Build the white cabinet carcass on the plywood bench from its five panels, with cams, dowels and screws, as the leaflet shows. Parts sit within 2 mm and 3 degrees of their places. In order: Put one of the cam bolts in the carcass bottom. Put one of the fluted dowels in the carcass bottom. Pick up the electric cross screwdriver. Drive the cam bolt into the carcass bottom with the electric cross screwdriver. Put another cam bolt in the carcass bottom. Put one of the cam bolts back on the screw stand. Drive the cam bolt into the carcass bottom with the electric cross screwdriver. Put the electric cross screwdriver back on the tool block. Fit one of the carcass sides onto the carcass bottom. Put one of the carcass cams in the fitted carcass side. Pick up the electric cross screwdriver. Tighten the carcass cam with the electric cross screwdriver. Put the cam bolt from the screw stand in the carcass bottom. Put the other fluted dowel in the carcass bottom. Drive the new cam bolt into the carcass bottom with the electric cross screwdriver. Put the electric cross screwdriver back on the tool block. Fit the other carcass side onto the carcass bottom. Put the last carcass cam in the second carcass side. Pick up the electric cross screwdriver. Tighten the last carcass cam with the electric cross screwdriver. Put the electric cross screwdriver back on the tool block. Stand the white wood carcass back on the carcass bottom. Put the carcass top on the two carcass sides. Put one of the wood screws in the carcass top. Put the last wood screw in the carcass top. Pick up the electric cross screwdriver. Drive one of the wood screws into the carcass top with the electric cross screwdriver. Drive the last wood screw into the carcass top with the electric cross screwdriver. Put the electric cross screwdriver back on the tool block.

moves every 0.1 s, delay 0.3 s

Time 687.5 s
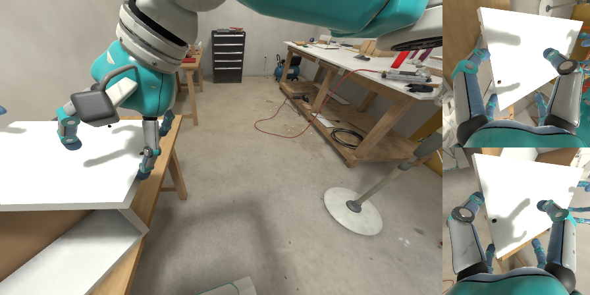C541 R464534290442581497439459568107t500432622i551500625m500552625r431500622e566497309 L406534288560580503554457573109t500561623i560500623m500439623r438500623e362465220 E485542

Ri504500499m500504499 B495506552
Rt500507501i504500499m500504499r509500502 L510497500m500529501 B494508562
Rr508500502 B493509572
R492495497i502500499 L510498499i489500501 B493510581
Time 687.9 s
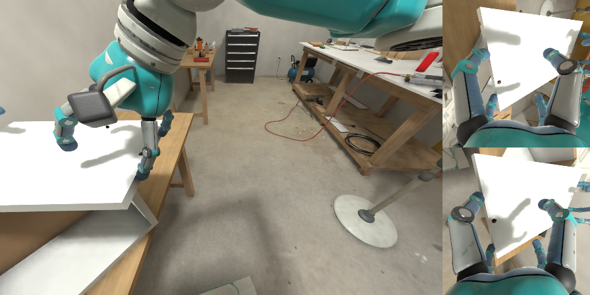C541 R464534290442581497439459568110t500432622i554500625m500555625r430500621e566497309 L406534288560580503554457572109t500561623i560500623m500439623r438500623e362465221 E485542

Rt500507502i502500500m500502500 B493512586
R492495497t500508502i499500500m500499500r510500503 L510497500 B493515589
R492495498t500510502i497500500m500497500r512500503 B494517591
R492495498500499504500t500513503i492500501m500492501r516500504 Li490500501 B494519590
